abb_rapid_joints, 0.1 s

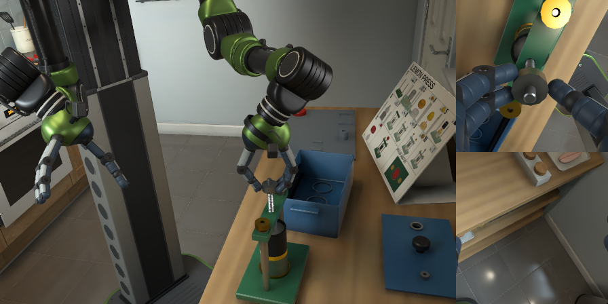R joints 34 -11 135 41 -105 53, 455 -357 333, 67 -24 -71, 1 -95 32, 126, tips 0 -75 146, 12 74 147, -12 74 147. L joints -21 42 53 39 -109 74, 614 -57 245, 0 -1 -100, -71 -70 1, 27, tips 0 23 144, 12 -21 146, -12 -22 146. Torso joints 827. Base. Camera 1101 -580 707, -67 58 -47, 69 72 -9
T_ROB_R: MoveAbsJ [33.7,-11.3,135.3,41.3,-105.3,52.6], vmax, fine, tool0;
T_ROB_R: g_MoveTo 126.1;
T_ROB_R: Set_thumb [0.0,-74.9,145.6];
T_ROB_R: Set_index [11.5,73.7,146.7];
T_ROB_R: Set_middle [-11.5,73.7,146.7];
T_ROB_L: MoveAbsJ [-21.1,41.9,53.4,39.0,-109.3,74.2], vmax, fine, tool0;
T_ROB_L: g_MoveTo 27.0;
T_ROB_L: Set_thumb [0.0,22.6,144.1];
T_ROB_L: Set_index [11.5,-21.3,146.2];
T_ROB_L: Set_middle [-11.5,-21.8,146.2];
Set_torso [827.2];
Set_base [0.0,0.0,0.0];

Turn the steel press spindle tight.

T_ROB_R: Set_index [11.5,73.6,146.8];
T_ROB_R: Set_middle [-11.5,73.6,146.8];
T_ROB_L: MoveAbsJ [-20.8,39.1,58.5,40.8,-103.9,84.6], vmax, fine, tool0;
T_ROB_L: g_MoveTo 25.3;
T_ROB_L: Set_thumb [0.0,22.6,143.1];
T_ROB_L: Set_index [11.5,-19.6,145.6];
T_ROB_L: Set_middle [-11.5,-21.4,145.9];
Set_base [0.1,0.0,0.0];
